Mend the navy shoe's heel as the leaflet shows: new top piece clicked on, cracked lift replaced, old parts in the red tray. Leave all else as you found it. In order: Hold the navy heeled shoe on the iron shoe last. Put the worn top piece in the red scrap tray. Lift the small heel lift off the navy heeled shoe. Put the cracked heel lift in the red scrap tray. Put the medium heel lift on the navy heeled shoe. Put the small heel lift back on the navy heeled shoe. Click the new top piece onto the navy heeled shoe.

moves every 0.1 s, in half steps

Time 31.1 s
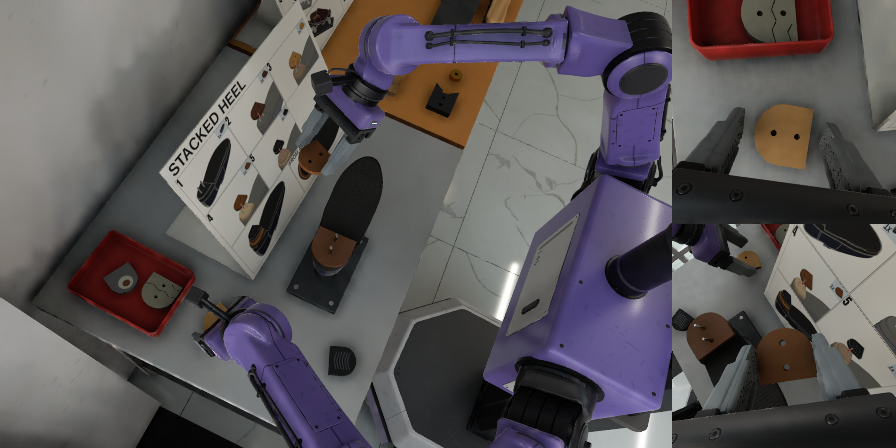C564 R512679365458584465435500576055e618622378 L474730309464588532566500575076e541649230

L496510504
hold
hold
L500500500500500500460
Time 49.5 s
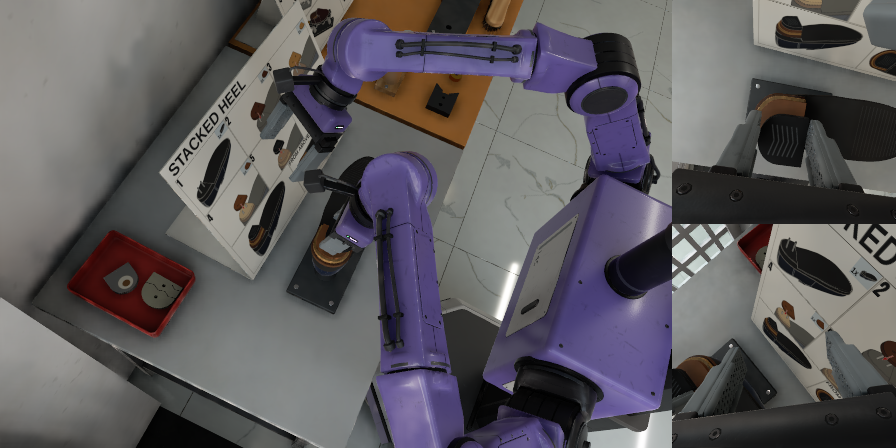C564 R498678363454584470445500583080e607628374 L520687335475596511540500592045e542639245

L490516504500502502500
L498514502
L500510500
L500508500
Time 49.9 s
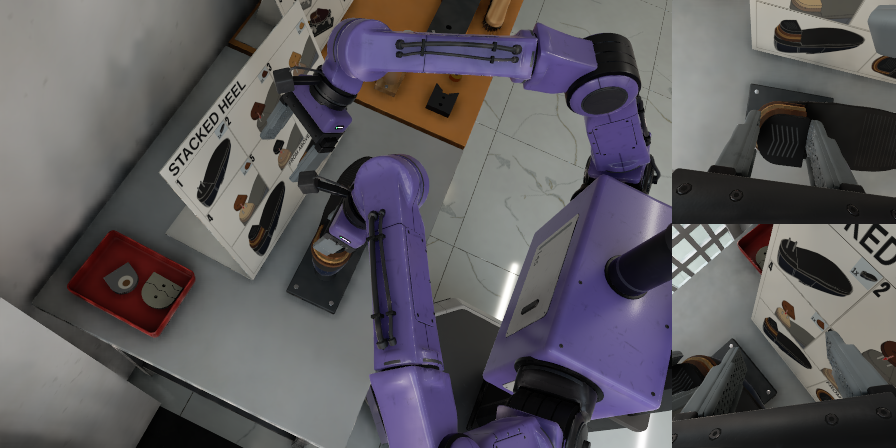C564 R498678363454584470444500583080e607628374 L519690336474596511541500591046e541640246

L500508500
L500512500
L500514500
hold
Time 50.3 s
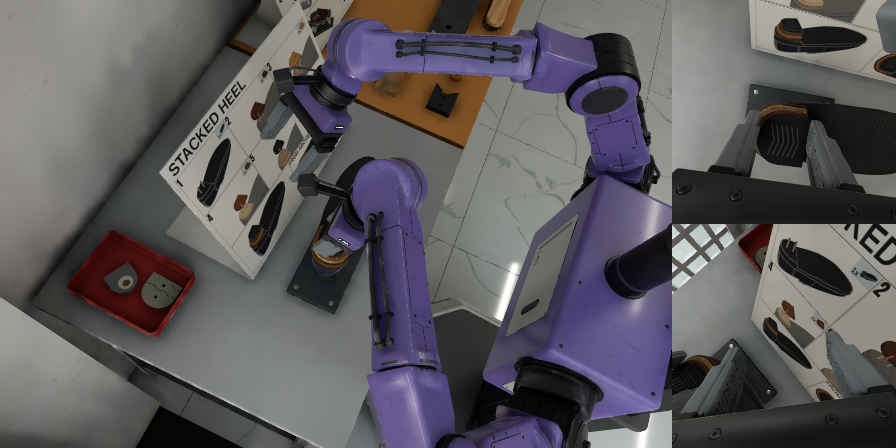C564 R498678363454584470444500583080e607628374 L519692336474596511541500591047e541640246

hold
hold
L500512500
L500516500
L500520500
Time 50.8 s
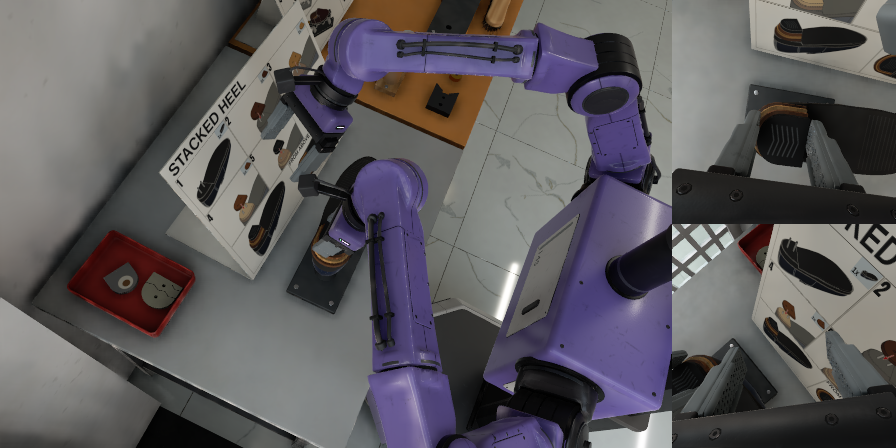C564 R498678363454584470444500583080e607628374 L519692336474596512541500591047e541640246

L500524500
hold
hold
L500516500
L500508500
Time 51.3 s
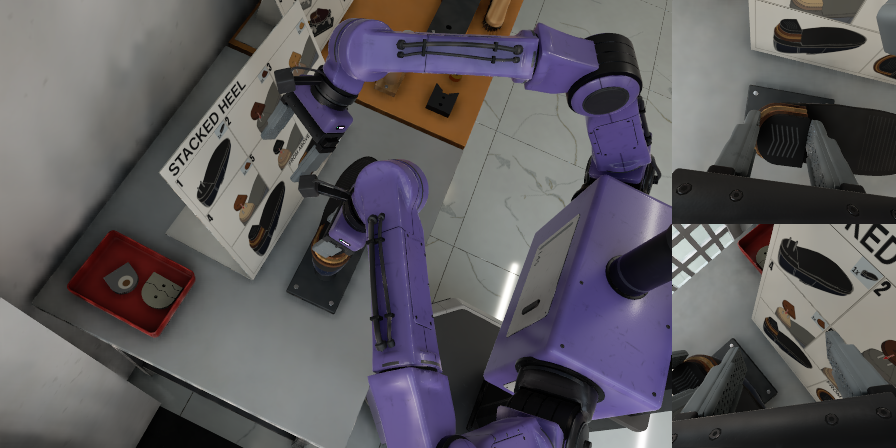C564 R499678363454584470444500583080e607628374 L519692336474596512541500591047e541640246

L500502500
L500494500
hold
R500498500
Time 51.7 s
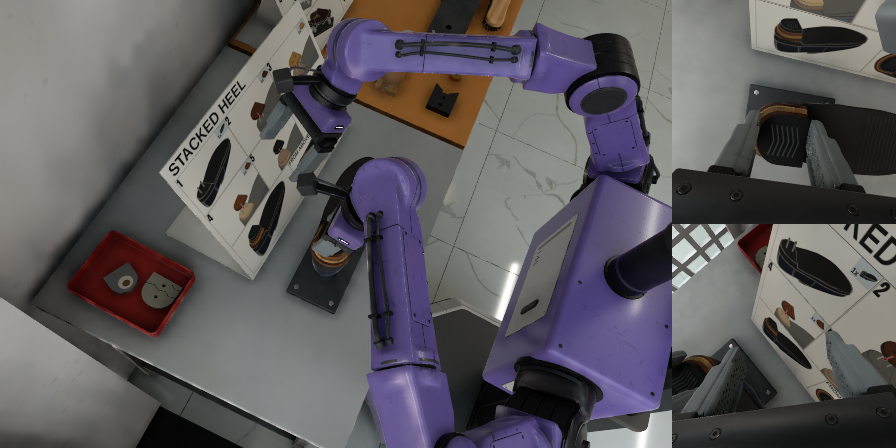C564 R498678363454584470445500583080e607628374 L519692336474596511541501591047e541640246

hold
L502496500
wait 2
L502500500
L500504500502500498517
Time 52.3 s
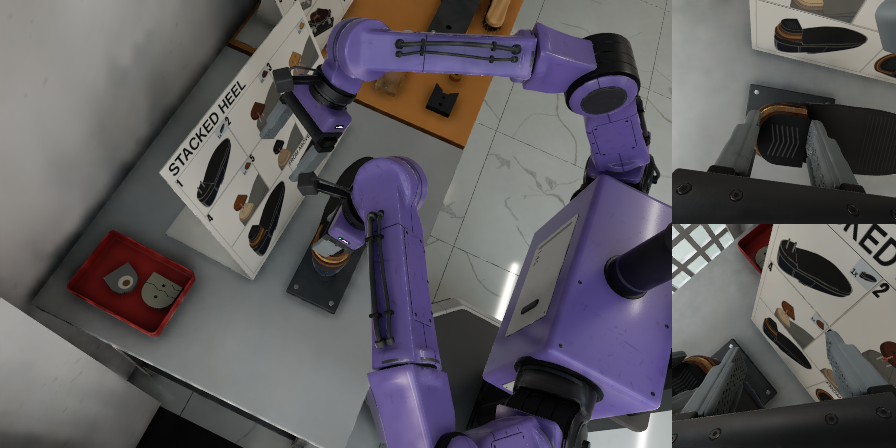C564 R498678363454584470444500583080e607628374 L519691336474596511541501591047e541640246

hold
hold
L502502500500500500500
L502500500500500500530
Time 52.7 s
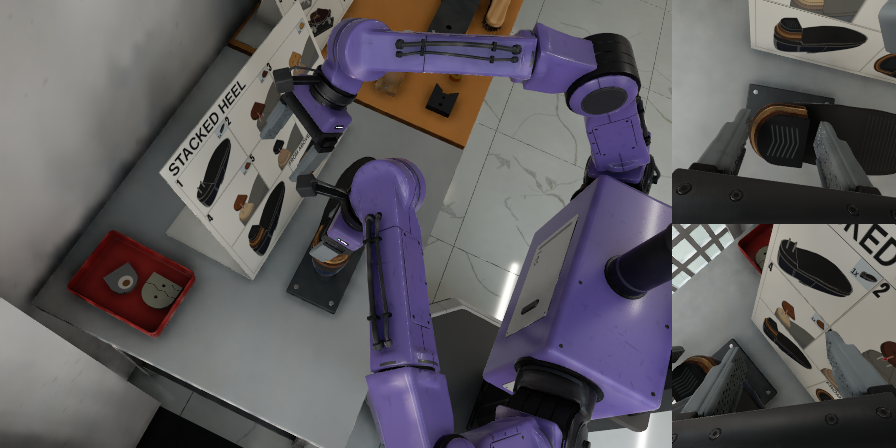C564 R498678363454584470444500583080e607628374 L519692336475596512541500591064e541640246

L502488500
L502474498
L510458496
L520446493500498500500
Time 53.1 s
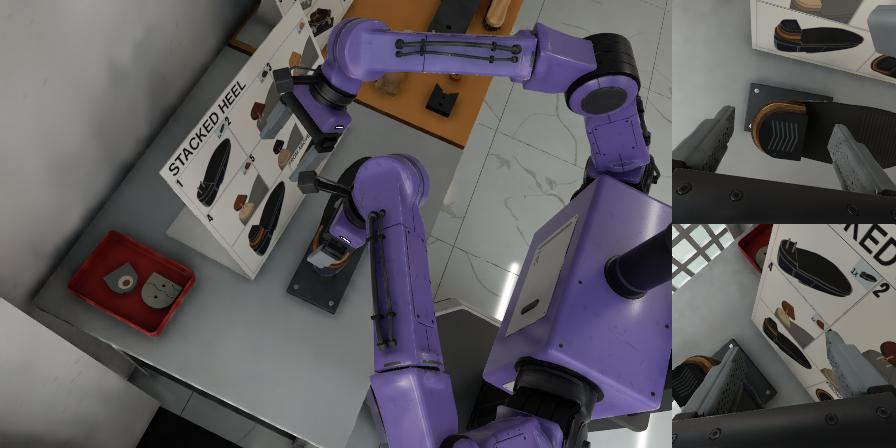C564 R498678363454584470444500583080e607628374 L519688335475596512541500591094e542639246

L539436485
L555432478498496500500
L565436472
L563442472500496500500
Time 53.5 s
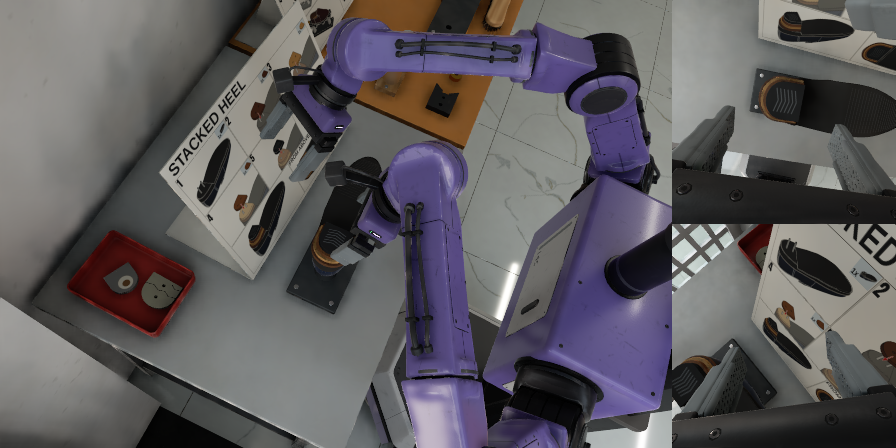C564 R498678363454584470444500583080e607628374 L527677332475596511539500592094e547635243

L543464481500498500500
hold
hold
hold
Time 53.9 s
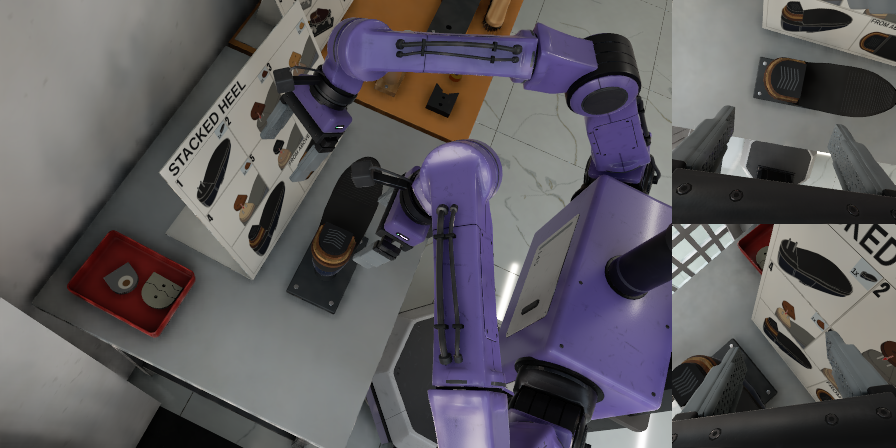C564 R498678363454584470444500583080e607628374 L534671329474596511538500592094e550633241

L500500500
hold
hold
hold
L500498500
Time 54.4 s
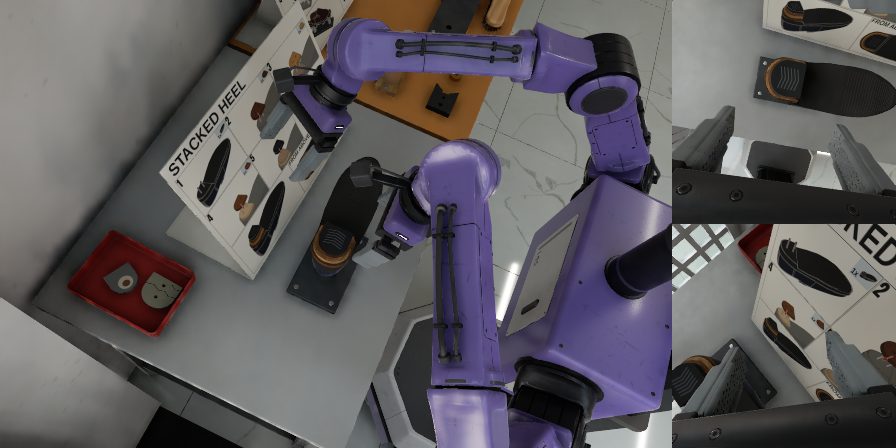C564 R498678363454584470444500583080e607628374 L534671329474596511538500592094e550633241

hold
hold
hold
hold
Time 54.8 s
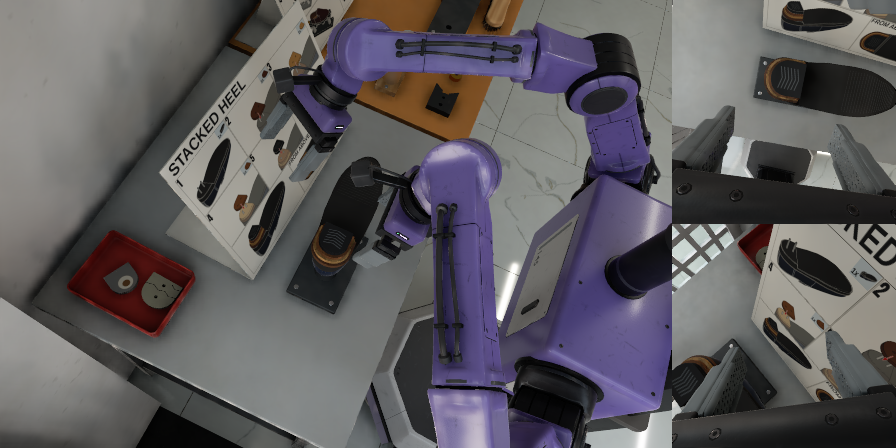C564 R498678363454584470444500583080e607628374 L534671329474596511538500592094e550633241

hold
hold
hold
hold
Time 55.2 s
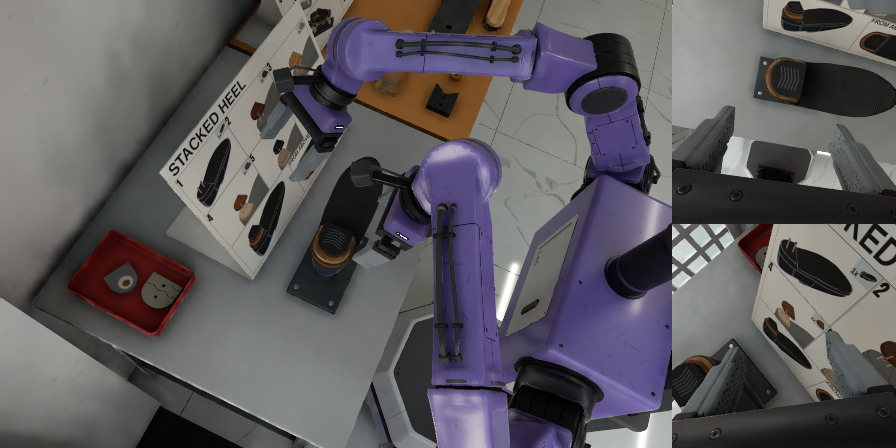C564 R498678363454584470444500583080e607628374 L534671329474596511538500592094e550633241

done
